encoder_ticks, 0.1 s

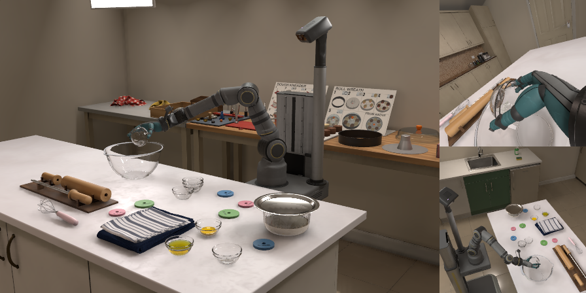R joints 29 17 -29 99 102 37 -31, 495 -370 172, 88 28 -38, 30 -95 0, 77, tips 16 -10 103, 20 83 106, 2 77 106. Torso joints 467. Base. Camera 1813 1171 614, -74 -62 -24, -64 77 -2
2382,2244,1720,3178,3205,2470,1693,77,16,-10,103,20,83,106,2,77,106,467,0,0,2048

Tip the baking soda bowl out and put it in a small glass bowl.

2391,2231,1735,3261,3456,2511,1539,62,15,6,106,20,77,107,3,72,106,467,0,0,2048
